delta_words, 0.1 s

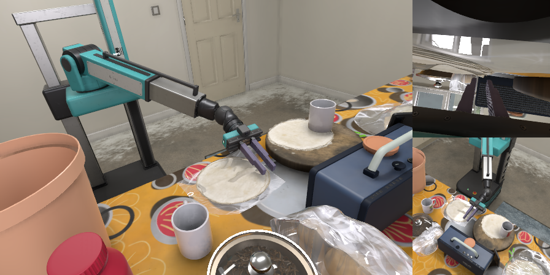R 127 466 591, 40 29 -87, 91 0 42, 24. Camera 1246, -6 50 87, 99 12 0

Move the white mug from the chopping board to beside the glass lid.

R right 8 up 1 away 2 tipaway 1
